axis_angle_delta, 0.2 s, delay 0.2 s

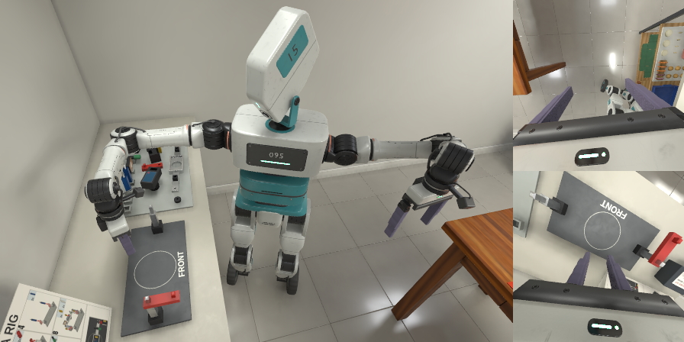R 433 -439 200, 0 -1 -100, 75 66 -1, 41. L 316 415 348, 0 0 -100, 48 -88 0, 128. Base. Camera 870 13 989, -74 -8 -67, -14 99 4

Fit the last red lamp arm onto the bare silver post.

right position: -0.1 -0.2 0.0; rotation: 0.49 -0.70 -0.52 0.1
left position: 0.0 -0.1 0.1
base: -1.7 0.1 -8.2
